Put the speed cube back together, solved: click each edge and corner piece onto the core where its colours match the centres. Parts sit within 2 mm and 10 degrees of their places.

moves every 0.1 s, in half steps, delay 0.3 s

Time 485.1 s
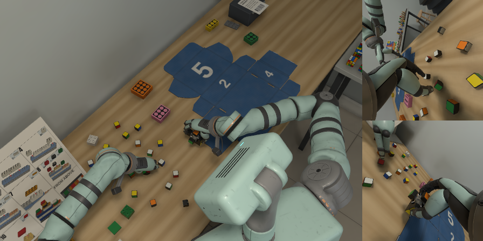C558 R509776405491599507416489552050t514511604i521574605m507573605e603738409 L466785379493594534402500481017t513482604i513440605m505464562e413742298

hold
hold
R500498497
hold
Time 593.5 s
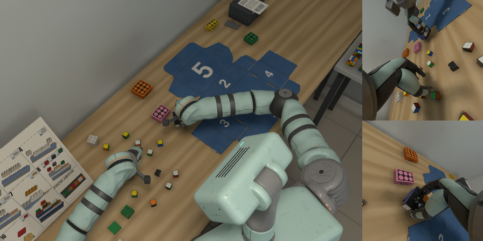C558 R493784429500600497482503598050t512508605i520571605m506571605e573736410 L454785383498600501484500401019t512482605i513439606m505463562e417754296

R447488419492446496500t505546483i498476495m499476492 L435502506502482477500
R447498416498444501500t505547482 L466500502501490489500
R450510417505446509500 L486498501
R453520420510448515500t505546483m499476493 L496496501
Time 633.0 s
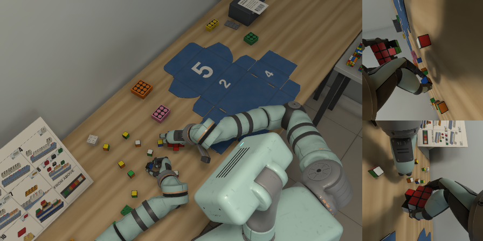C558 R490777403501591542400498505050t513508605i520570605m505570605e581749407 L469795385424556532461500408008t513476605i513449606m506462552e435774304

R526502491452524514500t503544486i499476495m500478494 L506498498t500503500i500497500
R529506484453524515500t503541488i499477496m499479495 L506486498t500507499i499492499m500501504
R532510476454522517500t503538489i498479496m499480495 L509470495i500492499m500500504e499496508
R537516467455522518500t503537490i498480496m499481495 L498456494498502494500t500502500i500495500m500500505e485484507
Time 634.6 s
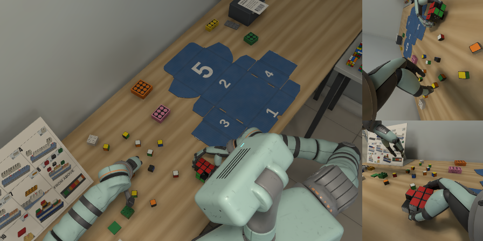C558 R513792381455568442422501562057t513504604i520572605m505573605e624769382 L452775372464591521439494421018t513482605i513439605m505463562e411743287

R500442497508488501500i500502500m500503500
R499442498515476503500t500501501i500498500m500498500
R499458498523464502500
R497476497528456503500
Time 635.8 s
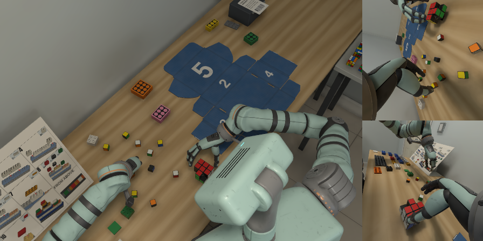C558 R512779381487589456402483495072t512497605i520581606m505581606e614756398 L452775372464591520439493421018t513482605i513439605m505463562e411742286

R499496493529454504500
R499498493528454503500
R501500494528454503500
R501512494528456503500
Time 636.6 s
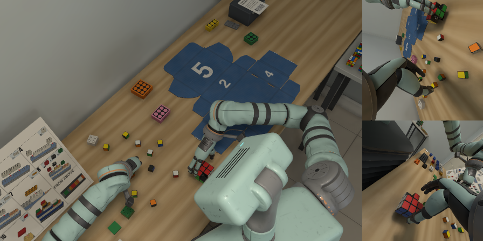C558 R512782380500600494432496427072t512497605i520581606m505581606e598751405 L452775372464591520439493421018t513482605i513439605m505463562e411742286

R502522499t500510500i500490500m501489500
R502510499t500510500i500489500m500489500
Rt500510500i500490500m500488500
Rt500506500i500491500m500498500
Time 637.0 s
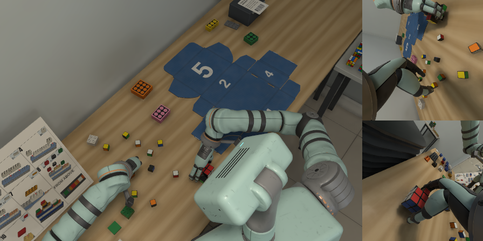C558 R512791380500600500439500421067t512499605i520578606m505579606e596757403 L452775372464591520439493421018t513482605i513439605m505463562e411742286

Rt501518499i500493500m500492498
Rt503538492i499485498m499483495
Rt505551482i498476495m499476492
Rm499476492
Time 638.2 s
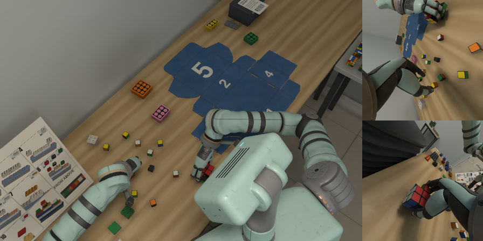C558 R512791380500600500438500421041t511513605i523574605m505559604e596758402 L452775372464591520439493421018t513482605i513439605m505463562e411742286

R437430518500542500500
R422434522500552500500t502514498i497479498m501502501
R417446524500554503500t502528494i497475496m501494499
R417460524500554503500t504543484i497467493m500485495e436480503
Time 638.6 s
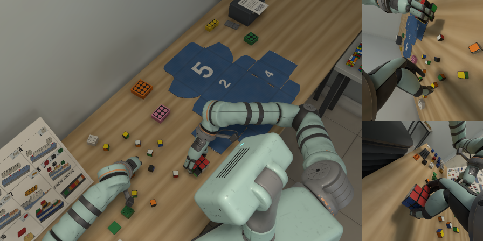C558 R505778382501600500427501432045t514510604i521574605m505561604e592751406 L452775372464591520439493421018t513482605i513439605m505463562e411742286

R417474524501556502500t505550478i497464490m500483493e433486497
R417488524501556502500t506550477i496463490m500486495e432490493
R418504523501556502500t506547480i495466491m500490497 L502498499
R418516523501556502500t507541485i494470494m500493498
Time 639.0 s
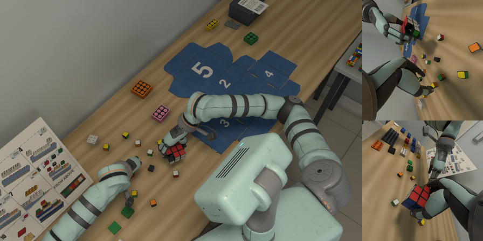C558 R486768388501600499405500467041t513511604i522573605m505557603e579743409 L452775372464591520439493421018t513482605i513439605m505463562e411742286

R417530524501556502500t506534490i495474496m500496499
R419542524503554503500t505526494i496478497m501500500
R436540519504544502500t503518497i497482498m501504501
R459532510503532500500t502513498i498485499m501505501
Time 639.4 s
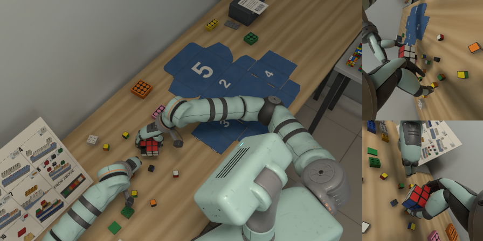C558 R467770393501600499400501510041t512512604i521573605m505557604e563741406 L452775372464591520439493421018t513482605i513439605m505463562e411742286

R490530490501518502500t502509499i498486499m501505501
R513530471t502512499i498482499
R522526467t502522496i497476497m501499500
R518520472t503537489i497470494m500491497
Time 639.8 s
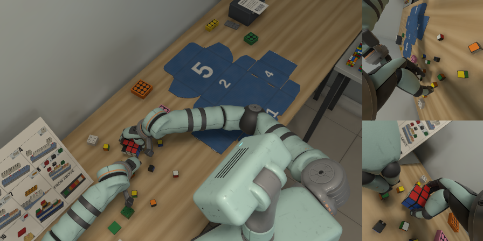C558 R454779397501600500408501538044t514511604i521574605m505559604e550743400 L452775372464591520439493421018t513482605i513439605m505463562e411742286

R512514483t505550478i496463490m500483494
R506504492t506551477
R505500496t506548478m500489496
Rt505544483i498469494m500492498
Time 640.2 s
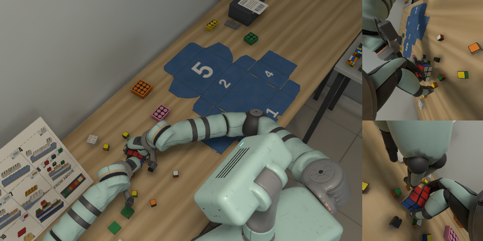C558 R458785390500600500408500539042t513511604i521573605m505558604e552748399 L452775372464591521439493421018t513482605i513439605m505463562e411742286

Rt503537487i499473495m501496499
Rt501529492i499477497m501500500
Rt500521496i499480498m501503501
Rt500512498i498484499m501504501
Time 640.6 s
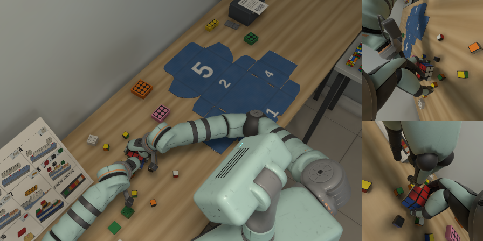C558 R458786390500600500408500539041t514512605i519574605m505557604e552749399 L452775372464591520439493421018t513482605i513439605m505463562e411742286

Rt501506499i499487499m501504501
R503494500t501505500m501504501 L504496499
Rt502511499i498481498
R504496499t502523496i497478497m500497499
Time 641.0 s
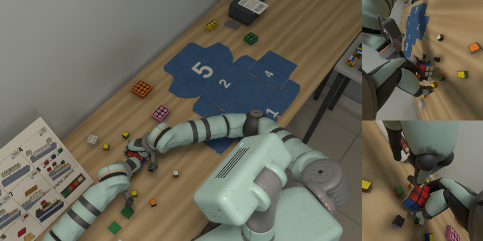C558 R458786390500600500408500539043t512511604i521574605m505560605e552749399 L452775372464591520439493421018t513482605i513439605m505463562e411742286

Rt504538489i497473495m500489496
Rt507552476i496465490m499481492
Ri496464490m499484494
Rt507547480i496465491m500490497
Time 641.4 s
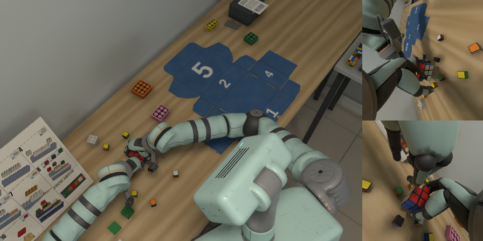C558 R458785390500600500408500539045t512509604i521572605m505561605e552749399 L452775372464591520439493421018t513482605i513439605m505463562e411742286

Rt507543484i497470494m500493498
Rt506536489i497474496m501496499
Rt505528493i497477497m500499500
R511488501498498501500t504520496i497481498m501503501
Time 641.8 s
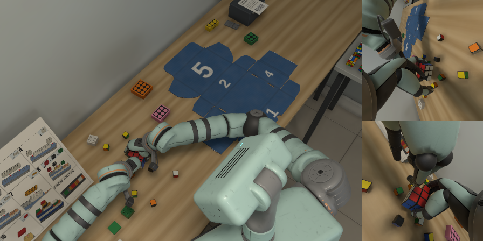C558 R458785390500600500408500539041t511512604i521573605m505557604e552749399 L452775372464591520439493421018t513482605i513439605m505463562e411742286

R529472504497494503500t503513498i497484499m501505501
R553464508494490502500t502510499i498486499
R583472513488486502500t502511499i498485499
R595496515485484504500t502520497i498477497m500499500
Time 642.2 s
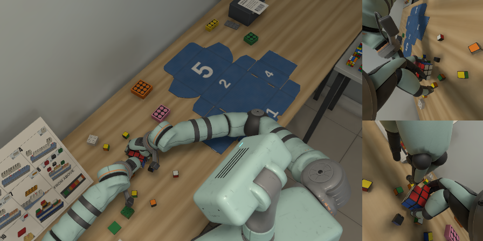C558 R460784390499600499407500538043t513511604i521574605m505559605e553749399 L452775372464591521439493421018t513482605i513439605m505463562e411742286

R588534513487484503500t503534491i497472495m500492498
R567554510490488500500t505548480i497464491m499484494
R541548506493494501500t506550477i496463489m499484493
R520532502496496501500t504530492i497478497m500493497
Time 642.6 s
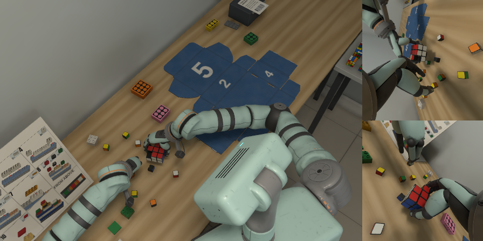C558 R477782393497600491404500528044t513510604i521573605m505560605e570749405 L452775372464591521439493421018t513482605i513439605m505463562e411742286

R508518501t501502500i499498500m501501500
R504506499t500498500i502501500m501503501
Rt500498500i500501500m500504501
Rt500498500i500502500m500504501
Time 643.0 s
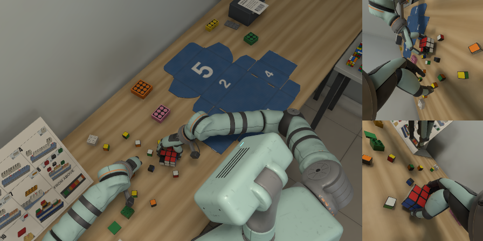C558 R485791394497599486403500523042t513511605i520573605m505557604e582755404 L452775372464591520439493421018t513482605i513439605m505463562e411742286

Rt500498500i500502500m500504500
Rt500493500i500508500m500513500
Rt500489500i499510500m500520500
Rt500489500i499509500m500519501
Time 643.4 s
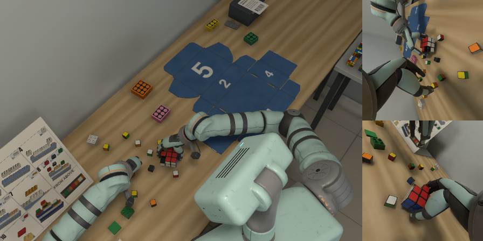C558 R485792394497599486403500523048t513508605i521576605m505561605e582755404 L452775372464591520439493421018t513482605i513439605m505463562e411742286

Rm500512500
Ri500499500
hold
hold
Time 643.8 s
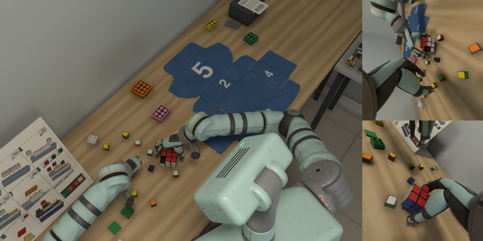C558 R485792394497599486403500523075t512497605i520587605m505581606e582755404 L452775372464591520439493421018t513482605i513439605m505463562e411742286

R502496499
R502486499
R502466499503500500500i500504499
R502450496507496499500t500502500i500501499m500498500
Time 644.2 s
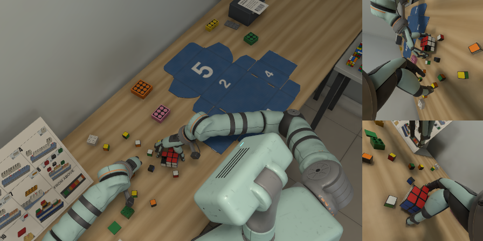C558 R485792394497599486403500523075t512495605i520582606m505583605e582755404 L452775372464591520439493421018t513482605i513439605m505463562e411742286

R498440491516488497500
R497444490520486496500i500499499
R498462491514490499500t500503500i500501500m500498500
R498480494507494499500t500513501i500496501m500493500
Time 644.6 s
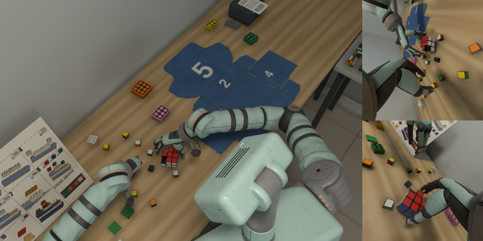C558 R485784394498600491402500520074t512496605i520583606m505583605e581752406 L452775372464591520439493421018t513482605i513439605m505463562e411742286

R500492497t500502500i500499500m500499500
Rt500497499i500498499m500502500
Rt500493499
Rm500502500
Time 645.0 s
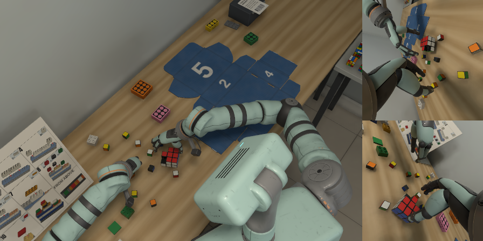C558 R484778393500600500401500514064t513503605i520581606m505578605e578746408 L452775372464591520439493421018t513482605i513439605m505463562e411742286

Ri500501500
hold
R503502497
R503514497
R503528495
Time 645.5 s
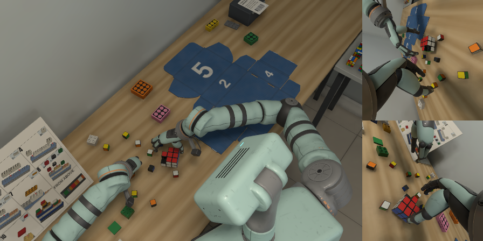C558 R484778393500600500401500514072t512497604i520581605m505581605e578746408 L452775372464591520439493421018t513482605i513439605m505463562e411742286

R505538493500502500500
R505542496
R503536497
R502526499t500506500i500494500m500495500
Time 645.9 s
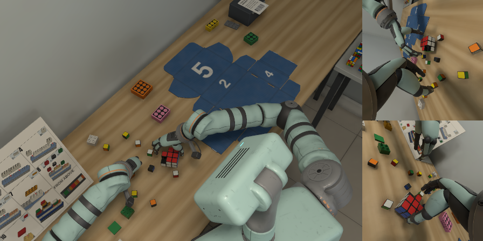C558 R484783392500600500401500514072t512497604i520581605m505581605e578748407 L452775372464591520439493421018t513482605i513439605m505463562e411742286

R502516499t500511500i500489500m500489500
R503510500t500512500i500488500m500488500
Rt500512500i500488500m500488500
R502500499t500507500i500497500m500498500
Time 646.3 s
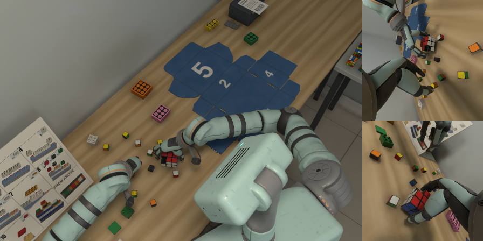C558 R484790392500600500401500515066t513500604i520578605m505579605e580753405 L452775372464591520439493421018t513482605i513439605m505463562e411742286

Rt502528496i499488499m500489498
R502496499t504546486i498479497m499481494
R502490499t505551481i498475495m499477492
R502476499t506551479i498472494m499474491
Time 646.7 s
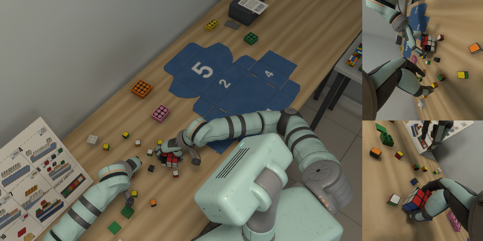C558 R484791392500600500401500515053t512506604i520571605m505571606e580754404 L452775372464591521439493421018t513482605i513439605m505463562e411742286

R503456497i498471493m500473491
R503448497
R502456499
R502470499t505547481i498474494m498475492
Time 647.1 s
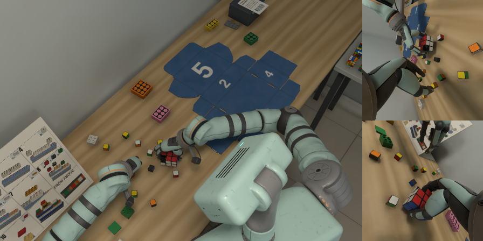C558 R485788392500600500401500515050t513509605i520571605m505571605e580753405 L452775372464591520439493421018t513482605i513439605m505463562e411742286

R502484499t504543485i498476496m498478494
Rt504539488i498479497m499480495
Rt503537490i498480497m500481496
Rt503536490m499482495
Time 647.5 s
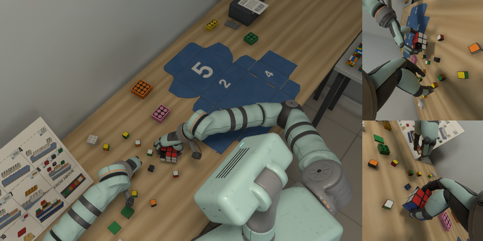C558 R485780392500600500401500515050t513509605i520571605m506571605e579748407 L452775372464591520439493421018t513482605i513439605m505463562e411742286

R493492498500502500500t503535491i499481497m499482496 L494496499
R472484494500508500500t503536490i499480497m499481495 L479494499
R445484493500514500500t503540487i499477496m500479494 L465492498
R420492490500522500500t504546484i498475495m499476493e415504481 L462492498
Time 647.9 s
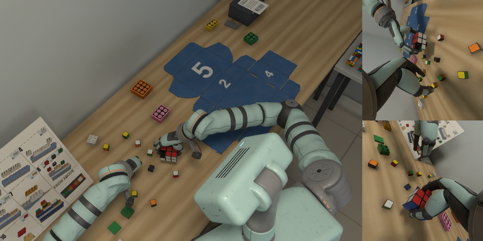C558 R484780392500600500401500515050t513508605i520571605m505571605e579747407 L452775372464591520439493421018t513482605i513439605m505463562e411742286

R410508488498524501500t505548481i498473494m499475492 L470494498
R420526490500522503500 L486496499
R442532493501516502500
R467520494501508502500
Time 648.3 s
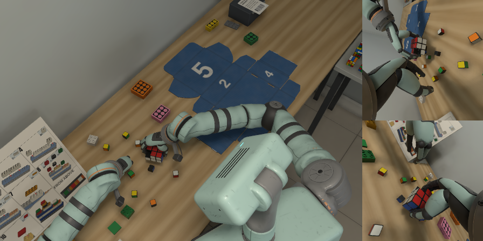C558 R470779390500600499404501527050t513509605i520571605m505571605e566746405 L445774372464591520439493421018t513482605i513439605m505463562e410740283

R485506497t505546483i498474495m499476493
R494500499t504543485i498476495m499477493
R499498498t504541487i498477496m499478494
Rt504539488i498478496m499480494
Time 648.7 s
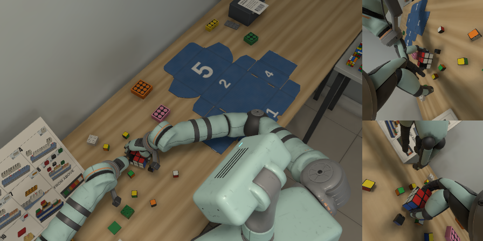C558 R459785389500600499407500536050t513509605i520571605m506571605e553749399 L443774372464591520439493421018t513482605i513439605m505463562e410739282

Rt504538489i498479497m499480495
hold
Rm499481495
R504502499 L499500506496502495500
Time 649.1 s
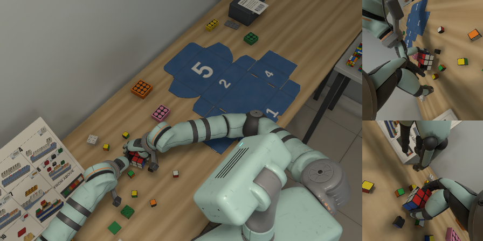C558 R458785389500600499407500536050t513508605i520571605m505571605e552749399 L443774372464591520439493421018t513482605i513439605m505463562e410739282

R509512495t503540487i498478496m500479494 L498508520491506486500
R514518491t503542487i498476496 L495516535483512475500
R522520489t503543486m500478494 L491524549474516465500
R526518491t503544484i499475495m499477493 L490528557471520462500
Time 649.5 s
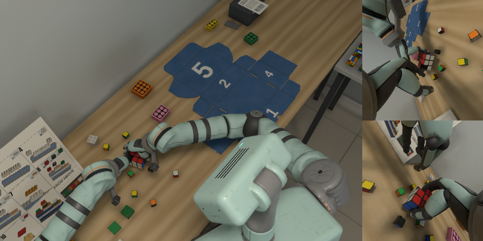C558 R458786389500600499407500536050t513508605i520571605m505571605e552750399 L443775373467592519438494422018t513482605i513439605m505463562e410739282

R524510491 L491530559471520462500
R519504492500500503500t503543485 L494524549475516469500
R515498493502500506500i498476496m499478494 L498514533486510483500
R515494493507500515500 L501508517494504492500
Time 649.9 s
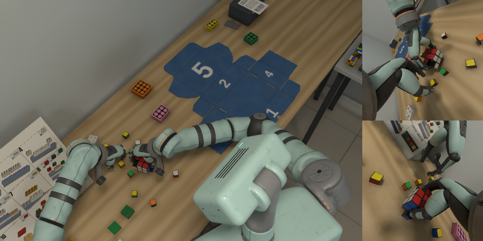C558 R462791387499600499407500537050t513509605i520571605m506571605e556753399 L441781384494600502426497432018t513482605i513439605m505463562e412742295

R518492493511500530500t504542486i498477496 L501502507
R522492492516500541500 L503500503
R525492490519500549500 L503498500501500502500
R525496490518500550500
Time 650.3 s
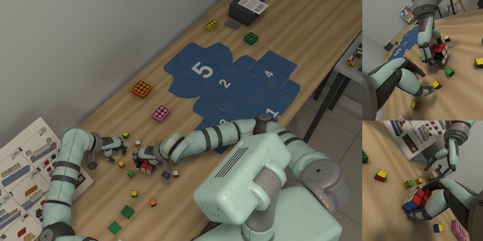C558 R465791386490599503407490536050t512509604i520571605m505571605e561756399 L441785390507599491422500438018t513482605i513439605m505463562e418744308

R524500491517500546500
R522508492515500534500e553544467
R515516493508500519500e531526478
R509522495
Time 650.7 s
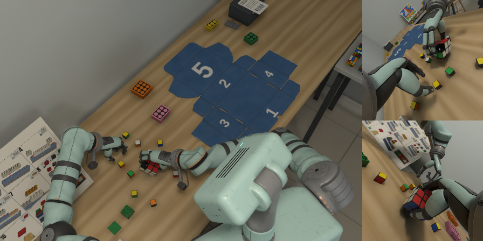C558 R469789384456589515418454533050t512509604i520571605m505571605e576768395 L441785390507599492422500438018t513482605i513439605m505463562e418744309

R506526498t505544483i498472494m499473492
R506528501t506546480i498469494m499471492
R504526502t506545480
Rm499468492
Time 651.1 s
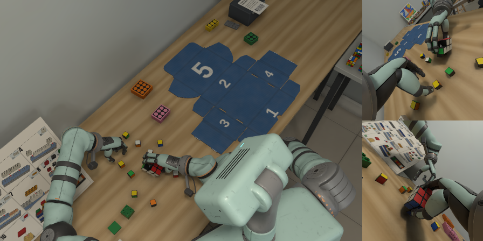C558 R471790383445581520425441530050t512512604i520575605m505575605e584775390 L441785390507599492422500438018t513482605i513439605m505463562e418744309

hold
R498518501
R497510503
R495498504498500494500
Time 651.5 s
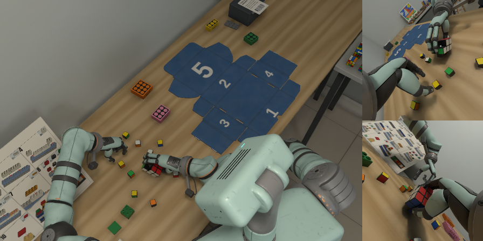C558 R472790383444581520425441530050t511515603i520577605m506577605e584775389 L441785390507599492422500438018t513482605i513439605m505463562e418744309

R491486505496500488500
R488468510492502481500
R488448517487504472500
R502442532479508468500t506546481i498472495m499473493e461426550
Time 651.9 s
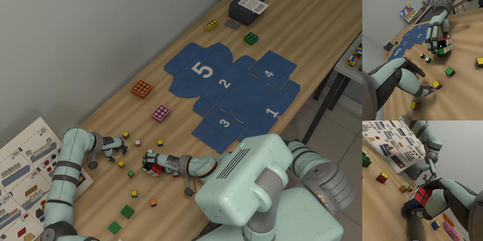C558 R471790383447583518423444531050t512513604i520574605m506575605e583775390 L441785390507599492422500438018t513482605i513439605m505463562e418744309

R528452560471516474500t506545482i498474495m499475493
R547464586471526480500t506543484
R556476597474534480500t506542485i498475496m499476494
R558488600481540477500i498476496
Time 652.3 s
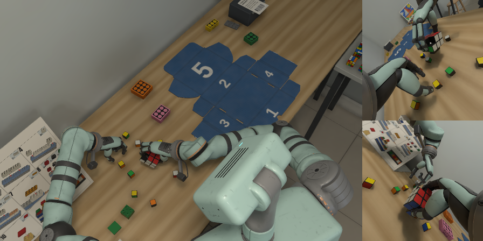C558 R471780390466594509416465541050t511511604i521573605m506574605e575764398 L441785390507599492422500438018t513482605i513439605m505463562e418744309

R557498598490542472500t505541485i498477496m499478494
R548504585496538470500t504540486
R536504563500528474500i498478497m499478495
R524504539500518482500
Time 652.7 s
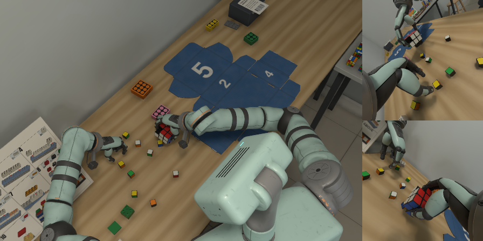C558 R483777411483599499427488567050t512510604i521572605m506573605e580753405 L441785390507599492422500438018t513482605i513439605m505463562e418744309

R511502517
R504498502t504539487m499479495
R503496497502500499500
hold
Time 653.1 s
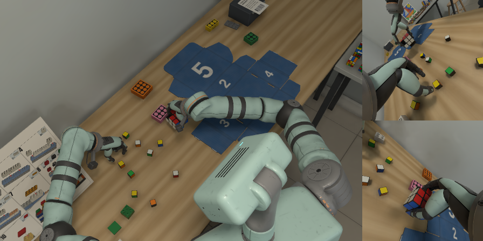C558 R490778424499600499439500580050t512510604i521572605m506573605e579747407 L441785390507599492422500438018t513482605i513439605m505463562e418744309

R500498497
Rt505541486
Rt505542485i498477497m498478495
R499500498
